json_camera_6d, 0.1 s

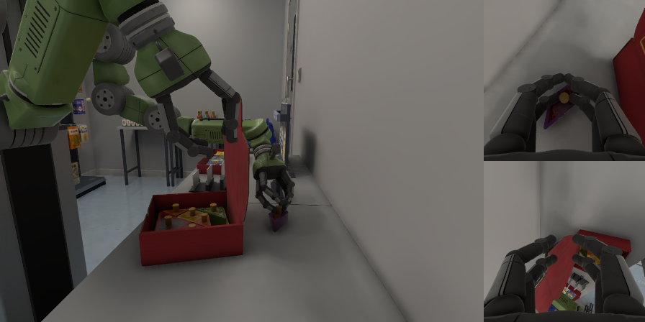R -39 -34 387, 44 76 48, -85 52 -5, 24, tips 18 -20 146, 18 20 147, -18 20 147, -18 -20 146. L 101 112 687, 21 80 -56, -96 6 -28, 0, tips 18 6 147, 18 -7 147, -18 -15 146, -18 16 146. Base. Camera 1083, 1 -97 -23
{"right": {"position": [-0.039, -0.034, 0.387], "rotation": [0.288, 0.386, -0.876, -0.853, 0.519, -0.051], "gripper": 0.024, "thumb": [0.018, -0.020, 0.146], "index": [0.018, 0.020, 0.147], "middle": [-0.018, 0.020, 0.147], "ring": [-0.018, -0.020, 0.146]}, "left": {"position": [0.101, 0.112, 0.687], "rotation": [0.187, -0.594, -0.782, -0.959, 0.061, -0.276], "gripper": 0.000, "thumb": [0.018, 0.006, 0.147], "index": [0.018, -0.007, 0.147], "middle": [-0.018, -0.015, 0.146], "ring": [-0.018, 0.016, 0.146]}, "base": [0.000, 0.000, 0.000]}

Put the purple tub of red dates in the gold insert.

{"right": {"position": [-0.039, -0.034, 0.387], "rotation": [0.288, 0.386, -0.877, -0.853, 0.519, -0.051], "gripper": 0.024, "thumb": [0.018, -0.020, 0.146], "index": [0.018, 0.020, 0.146], "middle": [-0.018, 0.021, 0.147], "ring": [-0.018, -0.020, 0.146]}, "left": {"position": [0.103, 0.107, 0.686], "rotation": [0.187, -0.594, -0.782, -0.959, 0.061, -0.276], "gripper": 0.000, "thumb": [0.018, 0.004, 0.145], "index": [0.018, -0.003, 0.144], "middle": [-0.018, -0.010, 0.145], "ring": [-0.018, 0.010, 0.144]}, "base": [0.000, 0.000, 0.000]}
